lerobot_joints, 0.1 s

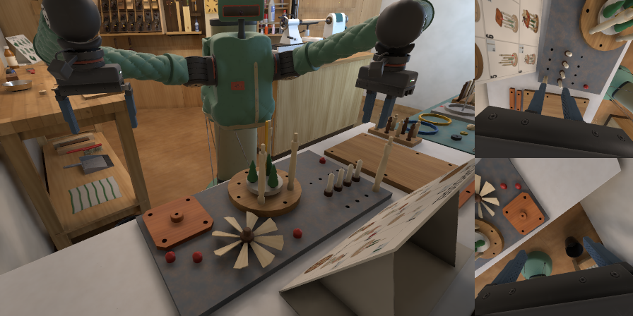R joints 117 58 -100 85 -77 104 -152, 816 -490 1071, 0 0 -100, 0 -100 0, 110. L joints 118 29 -108 80 114 -90 -22, 886 131 1042, 0 0 -100, -93 -35 0, 31. Torso joints 471. Camera 1395 -320 1287, -85 18 -50, 22 98 -2
{"right_j1.pos": 116.6, "right_j2.pos": 57.6, "right_j3.pos": -99.5, "right_j4.pos": 84.9, "right_j5.pos": -77.3, "right_j6.pos": 103.8, "right_j7.pos": -152.2, "right_grip.pos": 100, "left_j1.pos": 117.9, "left_j2.pos": 29.3, "left_j3.pos": -108.4, "left_j4.pos": 80.1, "left_j5.pos": 114.2, "left_j6.pos": -90.0, "left_j7.pos": -22.3, "left_grip.pos": 28, "t1.pos": 471.2}

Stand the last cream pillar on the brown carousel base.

{"right_j1.pos": 116.6, "right_j2.pos": 57.6, "right_j3.pos": -99.5, "right_j4.pos": 84.8, "right_j5.pos": -77.3, "right_j6.pos": 103.8, "right_j7.pos": -152.4, "right_grip.pos": 100, "left_j1.pos": 118.2, "left_j2.pos": 33.0, "left_j3.pos": -109.2, "left_j4.pos": 81.0, "left_j5.pos": 113.3, "left_j6.pos": -90.6, "left_j7.pos": -25.0, "left_grip.pos": 28, "t1.pos": 470.5}
